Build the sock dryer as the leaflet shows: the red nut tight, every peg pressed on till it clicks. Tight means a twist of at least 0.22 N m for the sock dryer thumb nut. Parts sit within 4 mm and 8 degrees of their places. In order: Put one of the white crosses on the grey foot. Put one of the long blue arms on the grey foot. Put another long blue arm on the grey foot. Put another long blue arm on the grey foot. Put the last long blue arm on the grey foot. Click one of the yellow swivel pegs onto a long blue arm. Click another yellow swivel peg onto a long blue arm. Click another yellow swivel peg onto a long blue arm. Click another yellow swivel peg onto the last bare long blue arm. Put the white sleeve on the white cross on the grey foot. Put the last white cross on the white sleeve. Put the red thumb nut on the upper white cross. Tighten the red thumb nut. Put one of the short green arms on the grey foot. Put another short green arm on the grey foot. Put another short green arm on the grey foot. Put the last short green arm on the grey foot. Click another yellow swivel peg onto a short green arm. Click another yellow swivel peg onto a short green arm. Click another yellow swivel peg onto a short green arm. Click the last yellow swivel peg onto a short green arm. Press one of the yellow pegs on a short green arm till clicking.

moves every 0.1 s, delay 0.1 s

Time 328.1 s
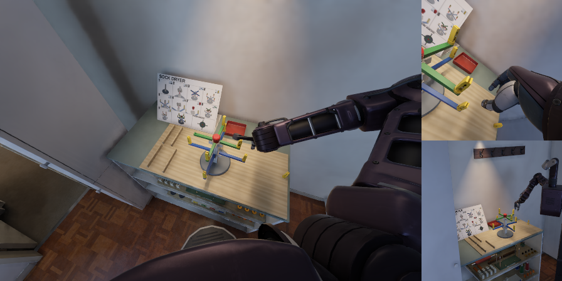C554 R551620330500600505545496589013t513521605i513558606m506536562r492533556l483533550e597543294

R547536489499513500500
R547536490499514500500
R547536490498514500500
R547537490498513500500
R545537490499513500500e512521473
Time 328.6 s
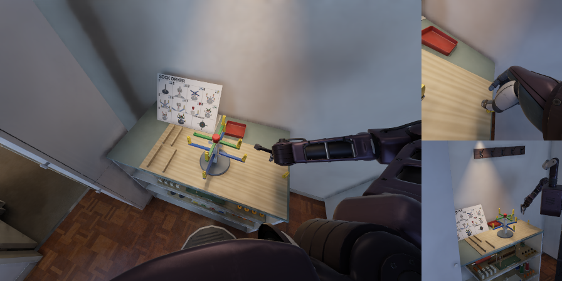C554 R575638325500600502565499576013t513521605i513558606m506536562r492533556l483533550e607554281

R543536490499512500500e511523473
R540532491499511500500
R533527493500509500500
R523521495500507500500
R514514496500505500500
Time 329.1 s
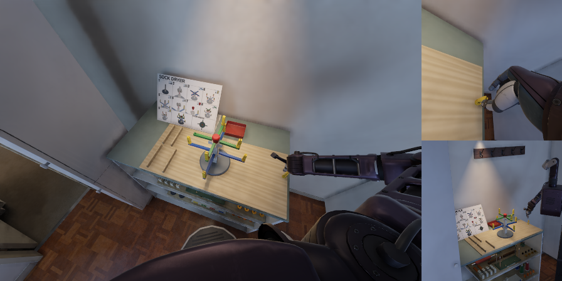C554 R592653322500600500576500565013t513521605i513558606m506536562r492533556l483533550e609561275

R508508498
R503503499500501500500
hold
hold
hold
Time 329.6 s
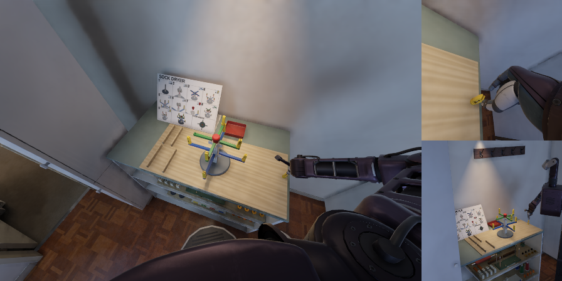C554 R596656321500600500578500562013t513521605i513558606m506536562r492533556l483533550e609562275

hold
R499503500
R499507500
R499514500
R499518500500499500500
R498520500
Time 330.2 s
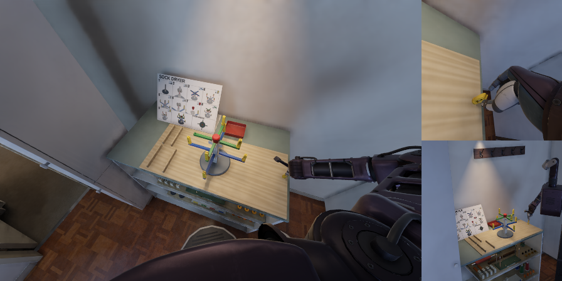C554 R596662321500600500578500563013t513521605i513558606m506536562r492533556l483533550e608564278

R499517500
R499511500
R499506500
hold
hold
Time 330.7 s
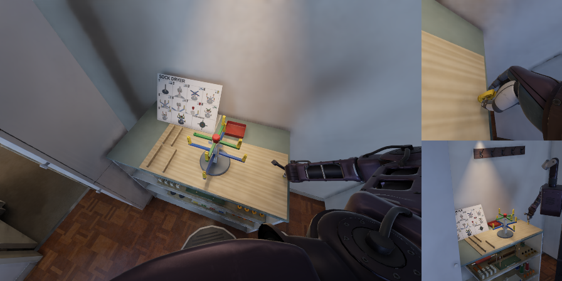C554 R596666321500600500578500563013t513521605i513558606m506536562r492533556l483533550e606567280

hold
Rt500506500i500494500
hold
Rt500506500i500493500
Rt500506500i501493500
Rt500506500i501493500
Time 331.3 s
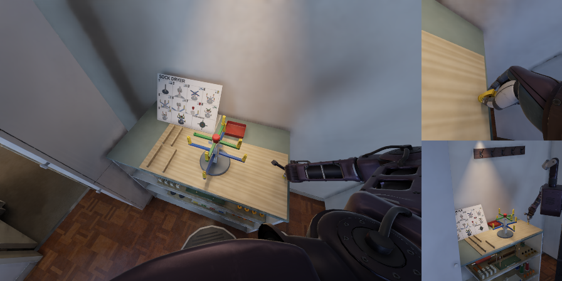C554 R596666321500600500578500563002t513528605i513550606m506536562r492533556l483533550e606567280

Rt500502499i501496499
Rt500506497i501492497m500500499r500500499l500500499
Rt501511496i502488495m500500498r500500497l500500498
Rt502514495i502488495m500500497
Rm500500497l500500498
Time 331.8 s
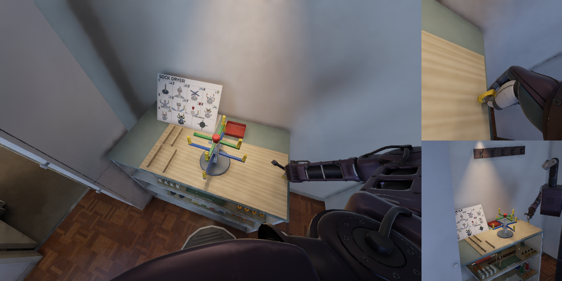C554 R596666321500600500578500563001t513528605i514548606m506536560r492533553l482533549e606567280

Rm500500497r500500498l501500498
Rm500500497r500500498
Rr500500498l500500498
Rm500500497r500500498l500500498
hold
R499499500t502512496m500500498r500500498l500500498
R496496500
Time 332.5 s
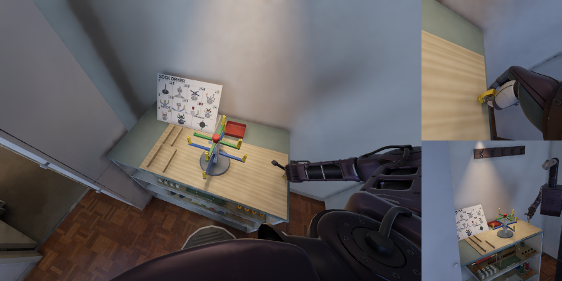C554 R596666321500600500578500563001t513529604i514549606m506536555r492533550l482533545e606567280

R493492501500499500500m500501498r499501498l500501499
R487485503500498500500
R481479505500497500500
R473470507500497499500
R467464508499496499500r500501499l500501499
